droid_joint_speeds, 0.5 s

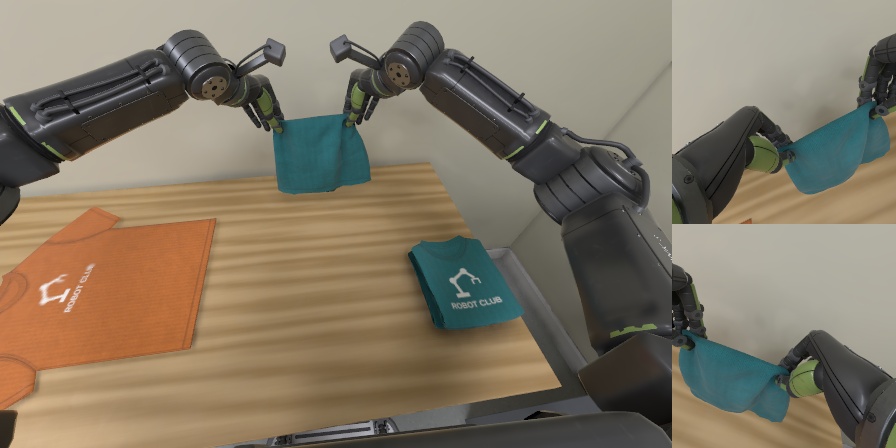R joints 82 29 -64 84 53 -68 56, 649 -81 294, 17 30 -94, 98 1 18, 2, tips 13 36 125, 18 54 126, 4 54 126, -13 47 122, -27 49 110. L joints 96 31 -87 85 63 -57 66, 643 70 293, 16 -31 -94, -99 0 -17, 3, tips 15 -35 125, 21 -52 126, 4 -52 126, -13 -47 121, -28 -49 109. Torso joints 428. Base. Head -5 50. Camera 101 -7 592, 64 -6 -77, -9 -100 0

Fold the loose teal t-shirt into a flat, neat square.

[0.01, -0.27, 0.00, -0.64, -0.01, 0.30, -0.33, 1.00, 0.000, 0.000, 0.000, 0.000, 0.000, 0.000, 0.000, 0.000, 0.000, 0.000, 0.000, 0.000, 0.000, 0.000, 0.000, -0.12, -0.25, 0.04, -0.62, 0.08, 0.24, -0.39, 1.00, 0.000, 0.000, 0.000, 0.000, 0.000, 0.000, 0.000, 0.000, 0.000, 0.000, 0.000, 0.000, 0.000, 0.000, 0.000, 0.000, 0.000, 0.000, 0.000, 0.00, 0.00]
